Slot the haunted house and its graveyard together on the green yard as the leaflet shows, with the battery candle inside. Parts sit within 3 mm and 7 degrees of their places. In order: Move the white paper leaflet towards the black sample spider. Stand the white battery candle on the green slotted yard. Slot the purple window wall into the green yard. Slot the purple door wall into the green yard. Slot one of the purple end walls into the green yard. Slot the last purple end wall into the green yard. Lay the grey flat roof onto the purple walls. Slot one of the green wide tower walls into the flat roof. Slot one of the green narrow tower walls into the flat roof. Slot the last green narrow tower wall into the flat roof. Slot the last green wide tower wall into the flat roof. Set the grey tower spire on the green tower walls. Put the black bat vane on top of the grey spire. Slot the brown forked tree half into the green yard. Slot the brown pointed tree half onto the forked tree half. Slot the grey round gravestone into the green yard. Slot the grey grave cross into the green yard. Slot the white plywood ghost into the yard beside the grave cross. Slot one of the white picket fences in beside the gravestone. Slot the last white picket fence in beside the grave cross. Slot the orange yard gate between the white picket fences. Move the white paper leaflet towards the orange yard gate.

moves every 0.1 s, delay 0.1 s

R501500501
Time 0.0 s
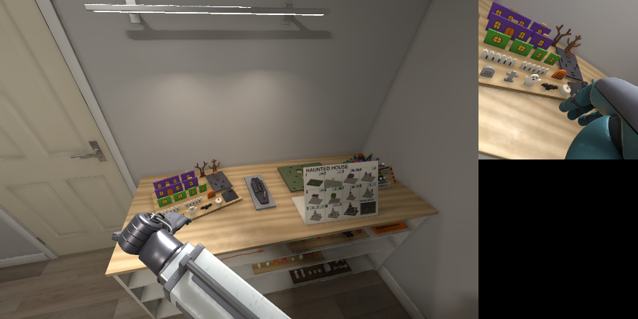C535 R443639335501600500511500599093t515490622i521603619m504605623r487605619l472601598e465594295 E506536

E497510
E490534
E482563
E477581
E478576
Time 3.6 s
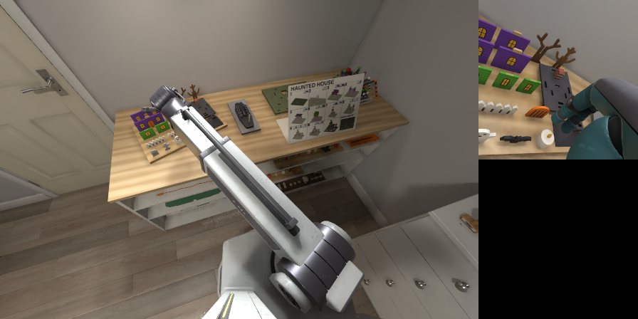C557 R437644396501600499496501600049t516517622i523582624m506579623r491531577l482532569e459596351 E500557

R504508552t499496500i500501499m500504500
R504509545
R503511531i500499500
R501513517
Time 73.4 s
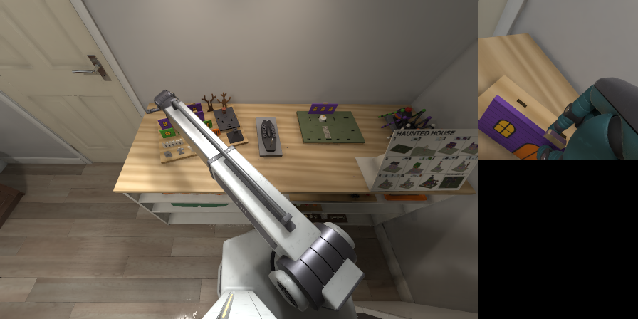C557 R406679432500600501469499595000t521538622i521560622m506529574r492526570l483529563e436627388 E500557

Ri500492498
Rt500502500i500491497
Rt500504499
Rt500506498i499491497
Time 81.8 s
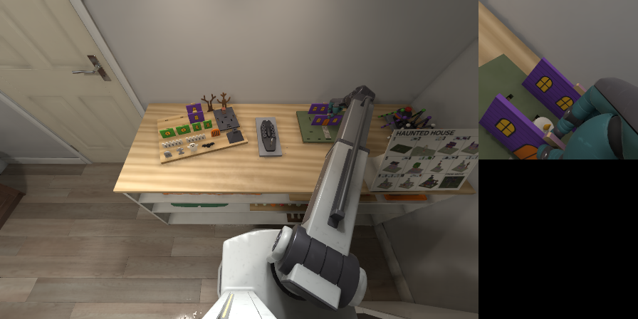C557 R621678437500600495491505599000t521538622i520554621m506529574r492526570l483529563e616625390 E500557

Rt504487500i499505501
Rt507488499
Rt509487499i498505501
Rt500492499i500505500
Rt495498500i501505500
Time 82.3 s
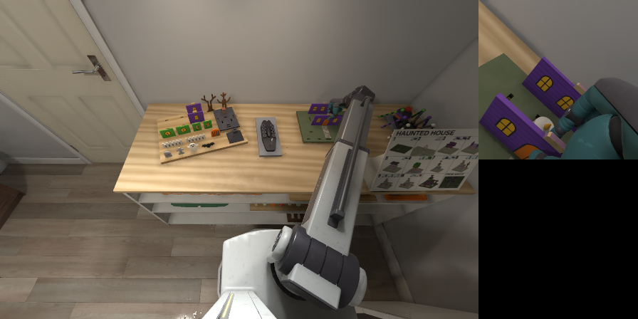C557 R621679437500600495491505599004t529525621i519559622m506529574r492526570l483529563e616625390 E500557

Rt493502501i502505501
Ri502507501
hold
hold
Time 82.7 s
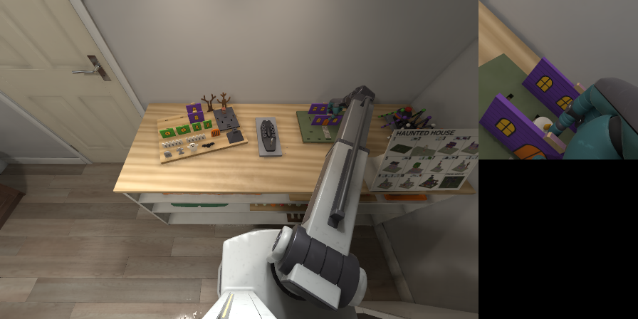C557 R621678437500600495491505599007t522526622i521566623m506529574r492526570l483529563e616625390 E500557

hold
R499488500
R496476500
R482472498
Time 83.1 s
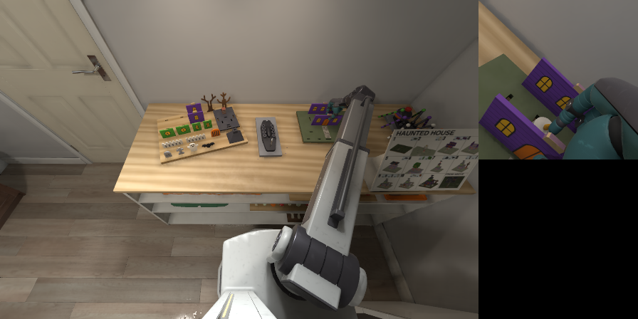C557 R621675437500600495491505599008t522526622i521568623m506529574r492526570l483529563e615621390 E500557

R466476496500499500500
R451486495501498500500
R444495495
R442500496500498500500
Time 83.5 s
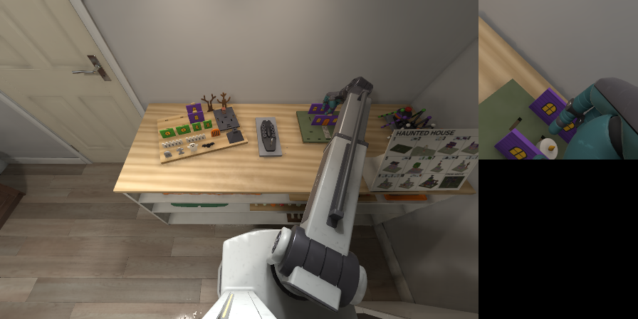C557 R608667435500600496489504599008t522526622i521568623m506529574r492526570l483529563e605615387 E500557

R442500497500498501500
R442500498500498501500
R441500499500498501500
R442500500500498500500
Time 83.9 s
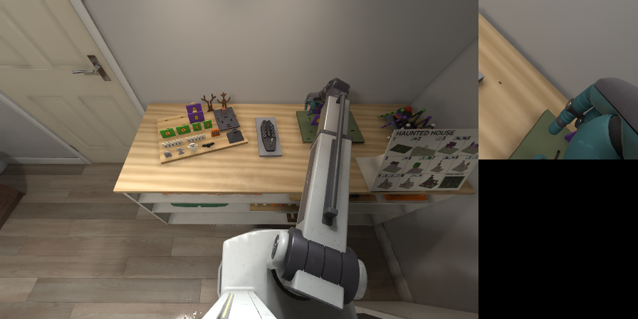C557 R581667433500600496487504599008t522526622i521568623m506529574r492526570l483529563e579615384 E500557

R441500501500498501500
R442500501500498501500
R442500502501498501500
R442500503501498500500
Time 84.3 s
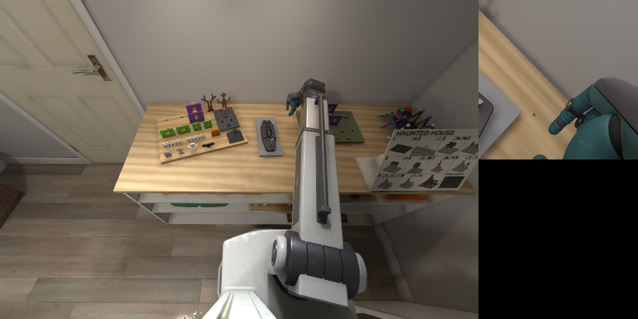C557 R557667433501600497484503599008t522526622i521568623m506529574r492526570l483529563e559615383 E500557

R441500504500498501500
R442500505500498501500
R443500506500498501500
R442500507501497501500
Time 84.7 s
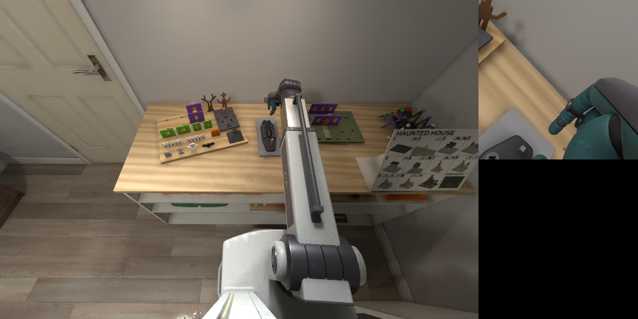C557 R533667434501600497481503598008t522526622i521568623m506529574r492526570l483529563e540615385 E500557

R443499508
R443499509501498500500
R443500510500498500500
R443500511500498501500
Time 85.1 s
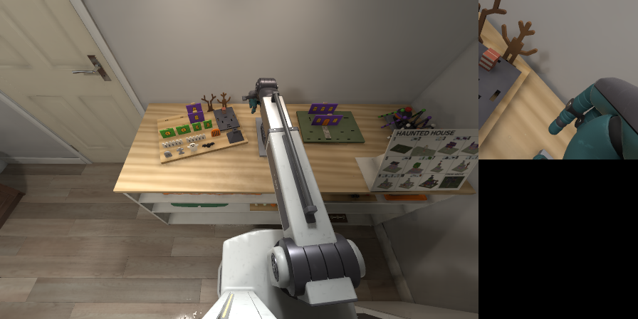C557 R509667438501600498478502598008t522526622i521568623m506529574r492526570l483529563e520615389 E500557

R444500511500498501500
R443499512501498501500
R443499513501498501500
R445499514501498501500
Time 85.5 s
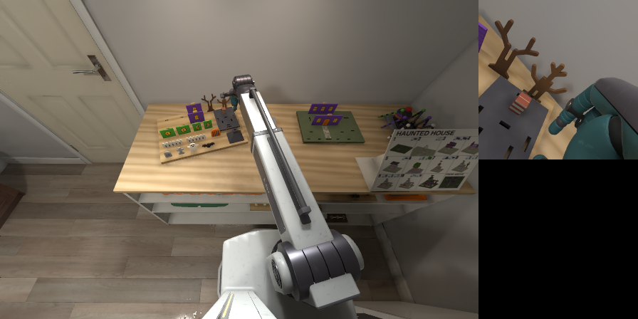C557 R485667442501600498476502597008t522526622i521568623m506529574r492526570l483529563e500615394 E500557

R445500515500498501500
R445500516500498501500
R445499517501498501500
R446499517501498501500
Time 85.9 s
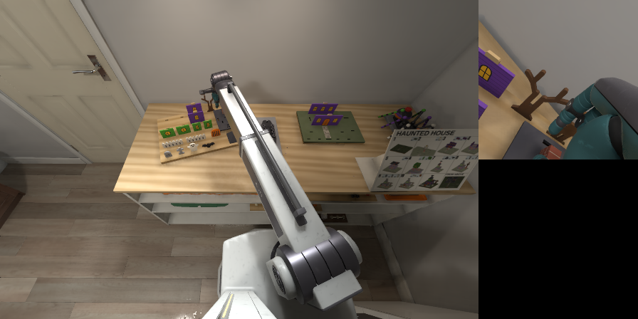C557 R461667448501600498473502596008t522526622i521568623m506529574r492526570l483529563e480615402 E500557

R447499518501498501500
R450499518501498501500
R454500517501498500500
R468504512
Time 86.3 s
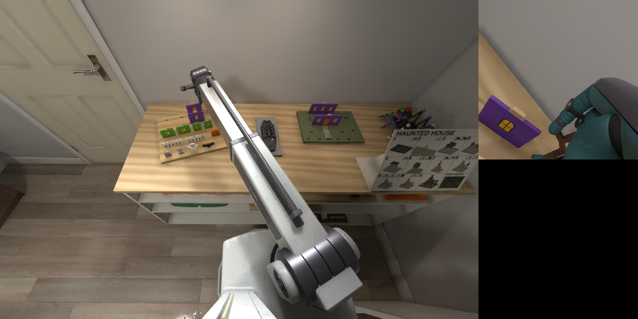C557 R439667456500600499470501596008t522526622i521568623m506529574r492526570l483529563e462615410 E500557

R481509507
R493510503
R498509501
hold
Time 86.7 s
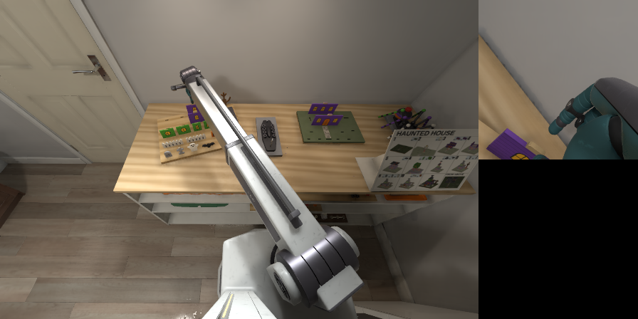C557 R432670458501600500470500595008t522526622i521568623m506529574r492526570l483529563e457619412 E500557

hold
hold
R502500501
hold
R503500501
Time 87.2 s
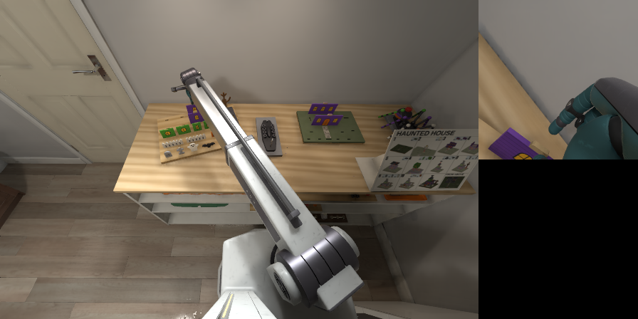C557 R432671458500600500470500595008t522526622i521568623m506529574r492526570l483529563e457619412 E500557

hold
hold
hold
R501509500500499501500
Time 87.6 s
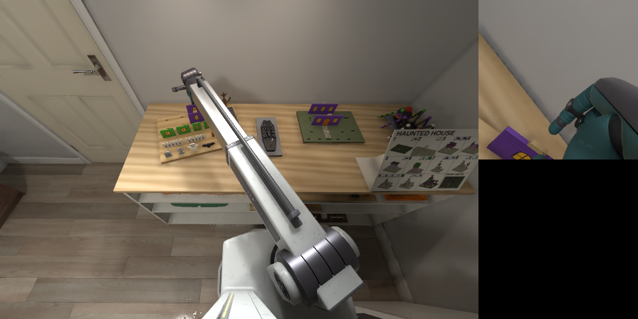C557 R432671458500600500470500595008t522526622i521568623m506529574r492526570l483529563e457619412 E500557

R500518500
R500521500
R500518500
R501511500
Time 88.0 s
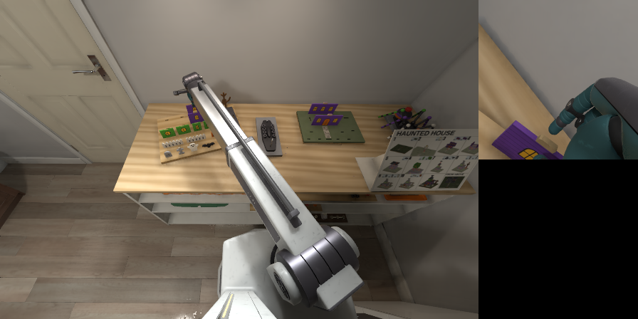C557 R432677458500600500469500595008t522526622i521568623m506529574r492526570l483529563e458624412 E500557

hold
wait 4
R500499500
hold
hold
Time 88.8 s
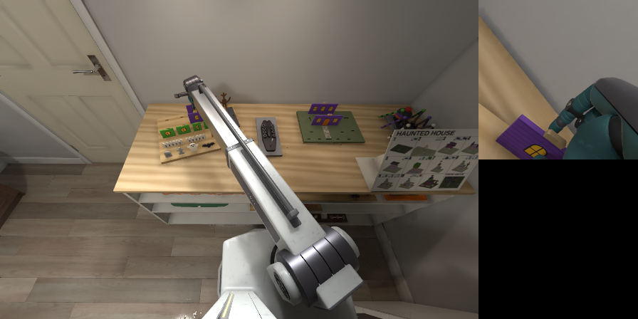C557 R432680458500600500469500595008t522526622i521568623m506529574r492526570l483529563e457627412 E500557

hold
Rt499513500i501495500
hold
Ri500495500
Ri500495500
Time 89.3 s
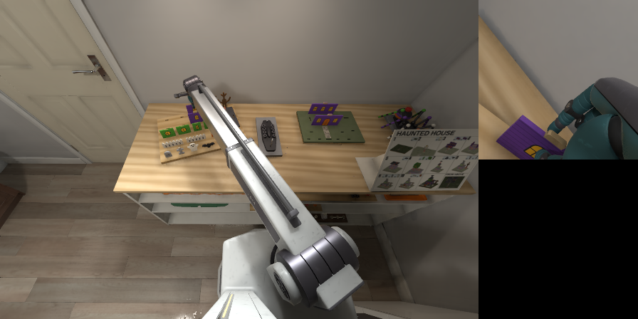C557 R432680458500600500469500595000t521537622i522564623m506529574r492526570l483529563e457627412 E500557

Ri499494499
Ri499491498
Ri499492498
Ri500491497
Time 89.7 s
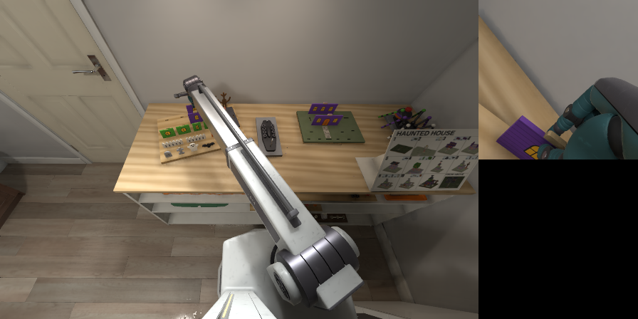C557 R432680458500600500469500595000t521538623i521557622m506529574r492526570l483529563e457627412 E500557

Rt500502499
Rt501504498i500493497
Rt501507498i499490496
Rt501510497i499493498
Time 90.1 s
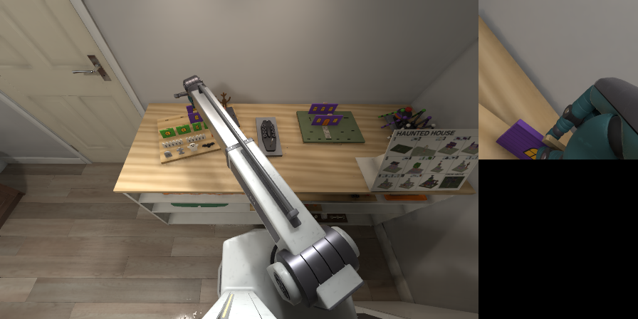C557 R432680458500600500469500595000t521536623i522553620m506529574r492526570l483529563e457627412 E500557

R501498500t502512496i498496498
R501495500
R501490500
R501481500
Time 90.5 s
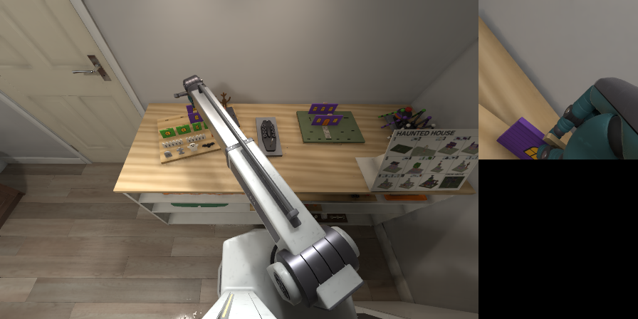C557 R432678458500600500469500595000t521539622i520556621m506529574r492526570l483529563e458625412 E500557

R501472500
R501463500
R501456500
R501453500
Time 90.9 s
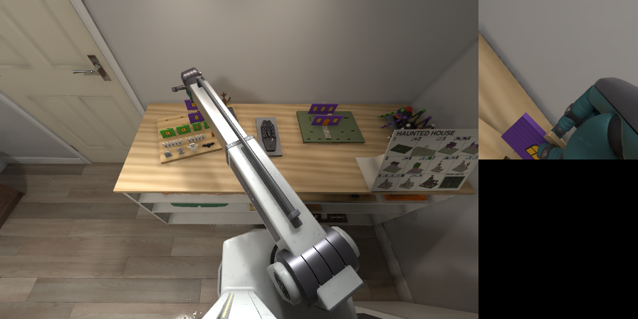C557 R432666458500600500469500595000t521539622i520556621m506529574r492526570l483529563e458613412 E500557

R501453500
R506452500500501500500
R513456499500504500500
R529466498500509500500
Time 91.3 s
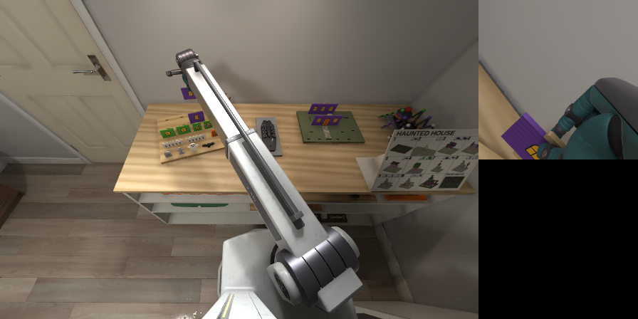C557 R433646458500600500470500595000t521539622i520556621m506529574r492526570l483529563e459596411 E500557

R543479497499513500500
R553494496499516500500
R556505496500517500500
R558511496500518500500
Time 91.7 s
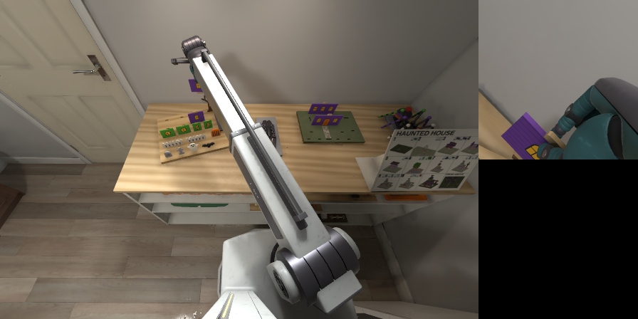C557 R451639457499600500489500599000t522539622i520556621m506529574r492526570l483529563e472592407 E500557

R557512496500518499500
R558512496499518499500
R558512496499518500500
R559511496500518500500
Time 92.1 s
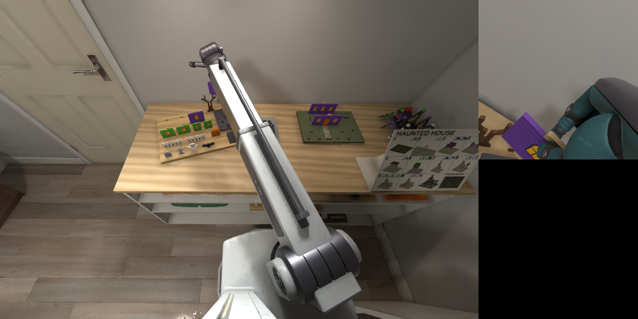C557 R474644455499600500514500599000t522539622i520556621m506529574r492526570l483529563e486596404 E500557

R558511496500518499500
R557512496500518499500
R558512496499518499500
R559512496499518499500
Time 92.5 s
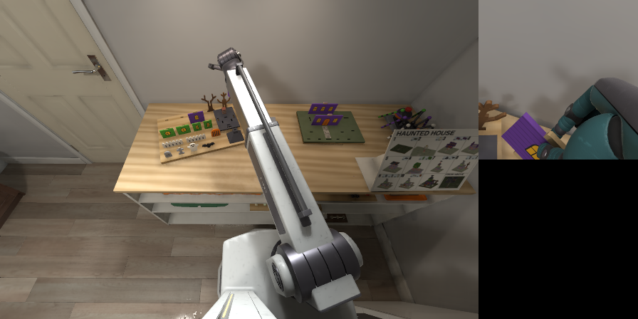C557 R497648453499600500539500592000t522539622i520556621m506529574r492526570l483529563e501600403 E500557

R558511496500518499500
R558511496500518500500
R558511496500518500500
R558512497499518499500
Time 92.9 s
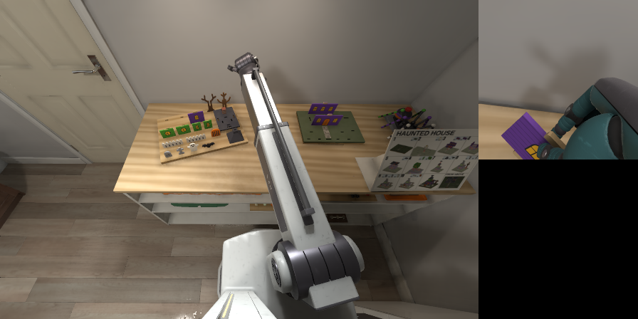C557 R521653451499600500561501579000t522539622i520556621m506529574r492526570l483529563e515604403 E500557

R557512496499518499500
R558511496500518499500
R558511496500518499500
R557511496500518500500
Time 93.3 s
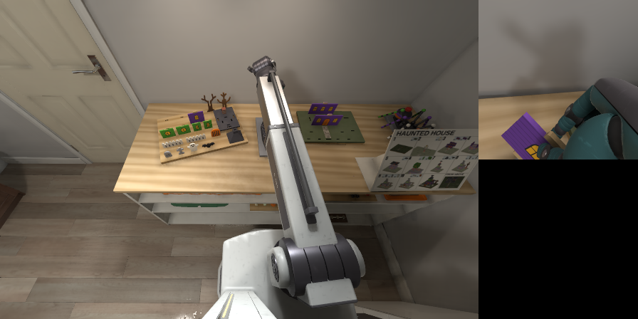C557 R545657450499600500579500561000t522539622i520556621m506529574r492526570l483529563e531608406 E500557

R557511496499518500500
R557511496499518500500
R557511497500518499500
R557510496500518499500
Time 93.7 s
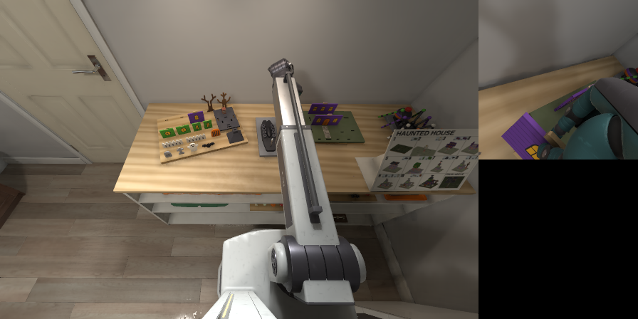C557 R568662448499600500592501539000t522539622i520556621m506529574r492526570l483529563e547612410 E500557

R556510496500517499500
R552510496500516500500
R547511497500515500500
R534512498499511499500
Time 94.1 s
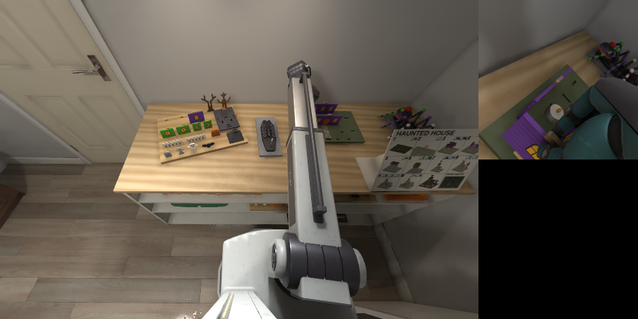C557 R590666446499600500599501515000t522539622i520556621m506529574r492526570l483529563e564616414 E500557

R520513499499506499500
R508512500
R502509500
R500505500
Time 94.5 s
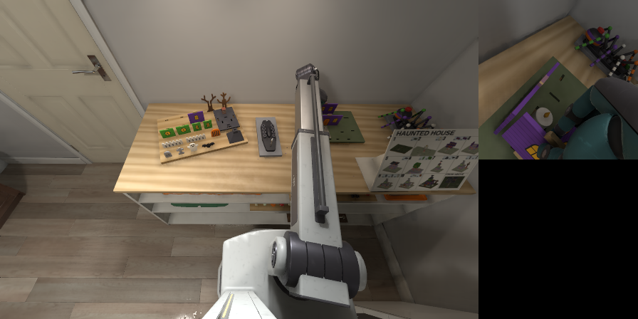C557 R598672446499600500600501507000t522539622i520556621m506529574r492526570l483529563e568620416 E500557

hold
hold
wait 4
R500500501
hold
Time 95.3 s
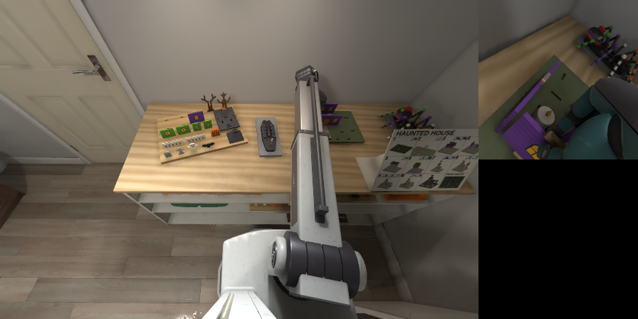C557 R598672446500600500600500508000t522539622i520556621m506529574r492526570l483529563e568620416 E500557

hold
R500500500
hold
R501501500501498501500
R503501501501496502500
R504501501501495502500
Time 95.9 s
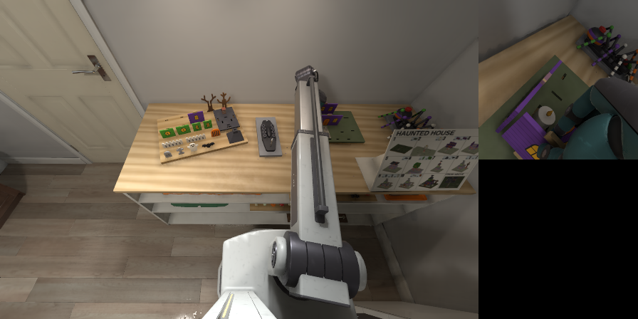C557 R598673446499600500600501509000t522539622i520556621m506529574r492526570l483529563e568621415 E500557

R504501501501495502500
R504502501500494502500
R505502501500494502500
R508502501
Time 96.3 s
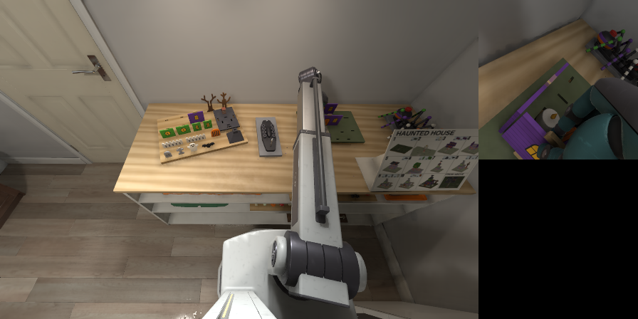C557 R599673447496600500598504517000t522539622i520556621m506529574r492526570l483529563e572621413 E500557

R510503501501499501500
R507503501
R503503500
R500505500
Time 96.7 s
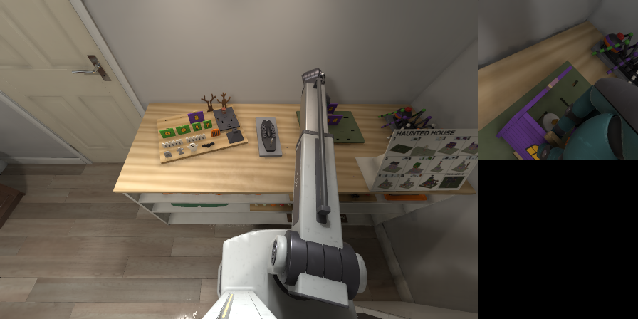C557 R602674447494600501598505519000t522539622i520556621m506529574r492526570l483529563e574621413 E500557

R500507500
R500509500
R501508500
R500505500
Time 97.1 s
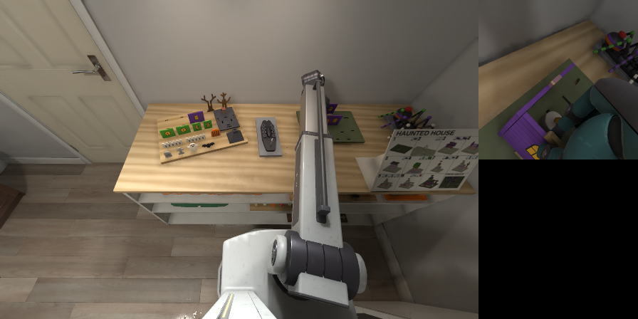C557 R602678447495600501598505519000t522539622i520556621m506529574r492526570l483529563e574624413 E500557

hold
hold
hold
Rt504488499i499505500
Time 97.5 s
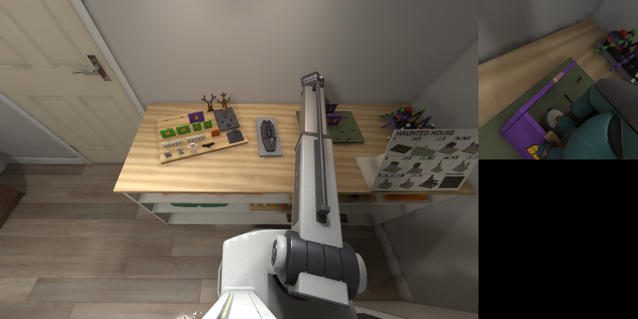C557 R602678447495600501598505519000t522539622i520556621m506529574r492526570l483529563e574625413 E500557

Rt506488499i498505500
Rt508487499
R501500501t500490500i500506501
Rt495497501i502509502
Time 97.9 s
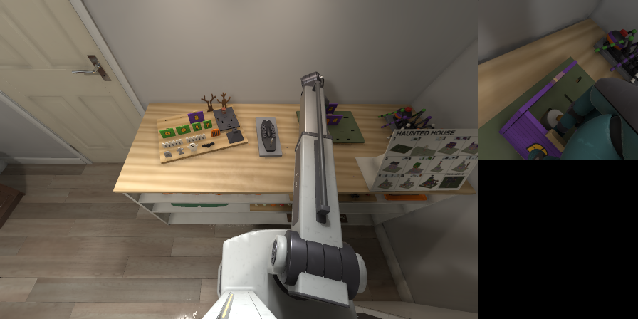C557 R602678447495600501598505519005t528526621i518562621m506529574r492526570l483529563e574625413 E500557

Rt493501501i503507502
R500500500i502503501
Ri501501500
hold
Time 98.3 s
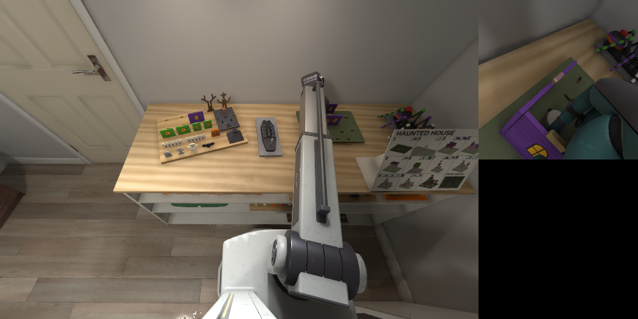C557 R602678447495600501598505519007t522526622i521568623m506529574r492526570l483529563e574625413 E500557

hold
hold
hold
R500488500i500499500
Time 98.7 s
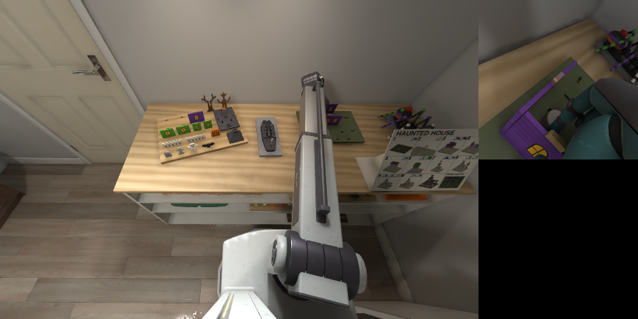C557 R602678447495600501598505519008t522526622i521569622m506529574r492526570l483529563e574625413 E500557

R499474500
R493463500499498500500
R483460500499495500500i500500501
R466471499500490500500
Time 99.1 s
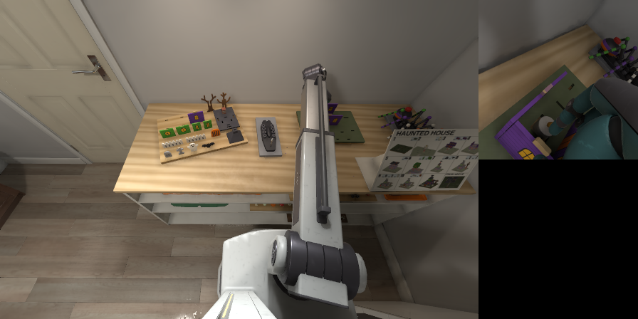C557 R599665447495600500597505522007t522526622i521568623m506529574r492526570l483529563e572613412 E500557

R451486499500485500500i500501500
R443497499500483499500
R441501499500483499500
R440503499500483500500
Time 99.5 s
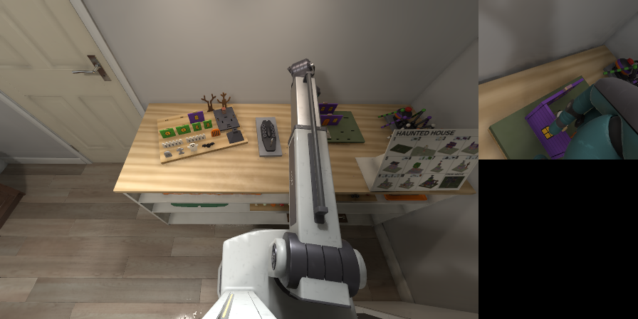C557 R577662446496600500590504543008t522526622i521569623m506529574r492526570l483529563e555611406 E500557

R441503499500482500500
R442502499500482500500
R441502499500483500500
R441502499500483501500
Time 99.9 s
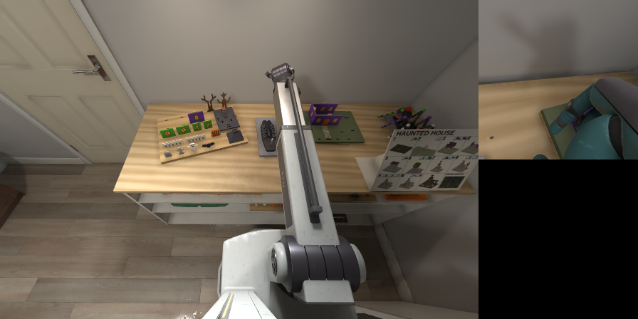C557 R552662445497600499576503565008t522526622i521569623m506529574r492526570l483529563e537612400 E500557

R441503499500483501500
R442502499500483500500
R441502499500482500500
R442502499501482500500
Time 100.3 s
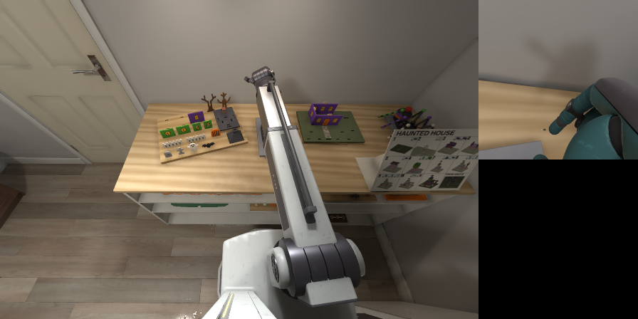C557 R527663444498600498558503582008t522526622i521569623m506529574r492526570l483529563e520612396 E500557

R443502499501483501500
R442502499500483501500
R442502499500483500500
R441503499500482500500
